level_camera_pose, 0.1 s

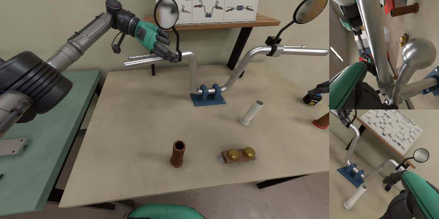R 432 239 213, -14 89 44, -28 -46 84, 93, tips 15 -7 125, 24 100 125, 6 101 125, -10 40 66, -21 39 60. L 19 194 463, 83 48 28, -32 1 95, 68, tips 20 -10 124, 24 -94 127, 8 -92 125, -10 -43 56, -22 -42 51. Base. Head 3 37. Camera 456, -1 74 67, 100 1 0
R608560303486589544472454584093t500500500i500500500m500500500r500500500l500500500 L505548366583548528468501595068t500500500i500500500m500500500r500500500l500500500 B500500500 E500500

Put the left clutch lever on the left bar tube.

R608560303485589544472454584093m500501500r500500499 L506549366583549527468502595053t499456488i498518501m498528494 E499500
